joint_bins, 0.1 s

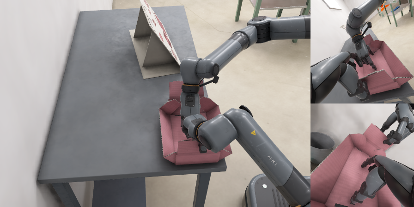R joints 59 40 -57 89 92 -61 -37, 582 -3 16, 0 1 -100, 4 100 1, 62, tips 17 -7 123, 28 99 125, 6 44 75, -13 40 67. L joints 39 54 -28 110 84 -69 -20, 573 125 112, 5 -9 -99, -39 92 -10, 29, tips 17 -15 108, 27 -78 109, 6 -44 75, -13 -40 67. Torso joints 630. Base. Camera 628 674 845, 9 -68 -72, -99 -10 -3

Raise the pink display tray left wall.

128 128 128 128 128 128 128 124 128 129 129 128 127 128 128 128 128 128 128 128 122 134 134 128 134 127 121 78 128 128 128 128 128 128 128 128 128 128 128 128 128 128 128 128
